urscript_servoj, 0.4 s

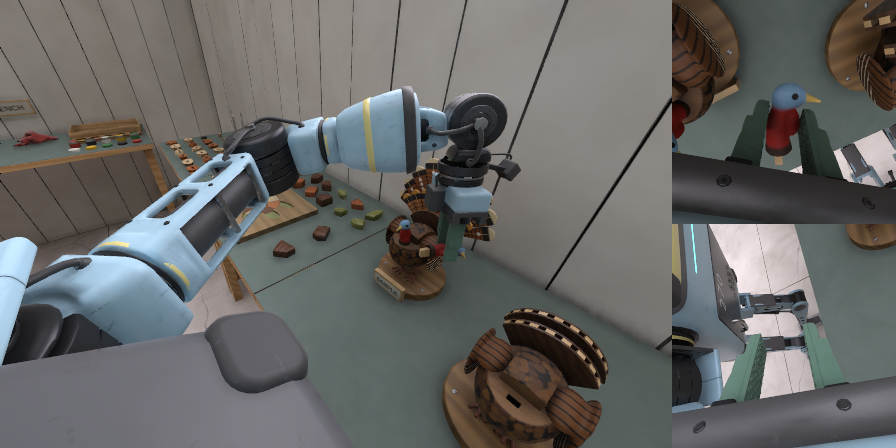R joints 116 76 -52 119 147 -94 -20, 323 -259 330, -24 68 -70, 93 -5 -36, 35. L joints 130 42 -86 89 -76 98 10, 548 230 205, -5 -12 -99, -62 -77 12, 28. Torso joints 370. Base. Head 52 34. Camera 181 70 491, 51 66 -56, 79 -61 0
servoj([2.0308, 1.3328, -0.9144, 2.0717, 2.5675, -1.6370, -0.3480]) # right
rq_move(174) # right
servoj([2.2636, 0.7408, -1.4974, 1.5488, -1.3291, 1.7101, 0.1681]) # left
rq_move(191) # left
set_torso([0.370])
set_base([0.000, 0.000, 0.0000])
set_head([0.9154, 0.5903])

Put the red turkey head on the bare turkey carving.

servoj([2.0303, 1.3330, -0.9146, 2.0709, 2.5674, -1.6376, -0.3490]) # right
servoj([2.0783, 0.8838, -1.3109, 1.7537, -1.1472, 1.4229, -0.0967]) # left
rq_move(255) # left
